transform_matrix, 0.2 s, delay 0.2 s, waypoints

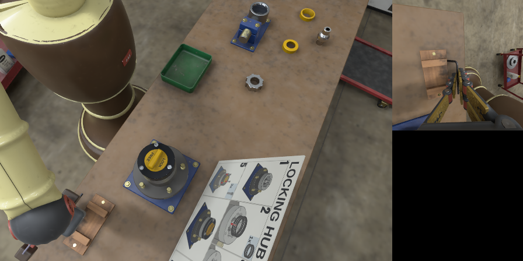R 309 -520 39, -32 3 -95, -94 14 32, 4. Camera 629 -487 726, -13 38 -91, 94 35 1
matrix: -0.138 -0.938 -0.317 0.309 -0.990 0.136 0.030 -0.520 0.015 0.318 -0.948 0.039; gripper: 0.004

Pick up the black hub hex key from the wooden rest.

matrix: -0.141 -0.989 -0.043 0.322 -0.990 0.141 -0.004 -0.522 0.010 0.042 -0.999 0.049; gripper: 0.000
